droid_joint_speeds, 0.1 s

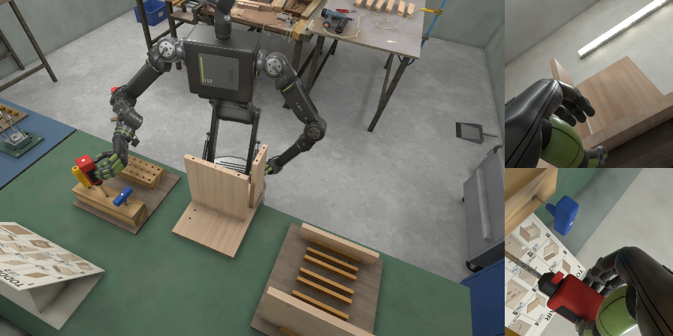R joints 29 42 -29 115 0 -51 -43, 602 -283 1029, 81 -58 -10, 56 82 -13, 38, tips 7 17 124, 21 70 126, 5 69 126, -12 68 122, -27 66 109. L joints 23 46 -103 81 -112 -104 150, 341 202 806, 93 -37 -1, 0 2 -100, 42, tips 15 -18 124, 21 -75 125, 4 -75 125, -13 -76 121, -28 -78 110. Torso joints 416. Base. Camera 1086 289 1778, -63 -8 -77, -19 98 6

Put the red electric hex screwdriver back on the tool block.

[-0.06, -0.03, 0.00, -0.06, -0.08, 0.08, 0.03, 0.77, 0.000, 0.000, 0.000, 0.000, 0.000, 0.000, 0.000, 0.000, 0.000, 0.000, 0.000, 0.000, 0.000, 0.000, 0.000, 0.00, 0.00, 0.00, 0.00, 0.01, 0.01, 0.00, 0.57, 0.000, 0.000, 0.000, 0.000, 0.000, 0.000, 0.000, 0.000, 0.000, 0.000, 0.000, 0.000, 0.000, 0.000, 0.000, 0.000, 0.000, 0.000, 0.00]
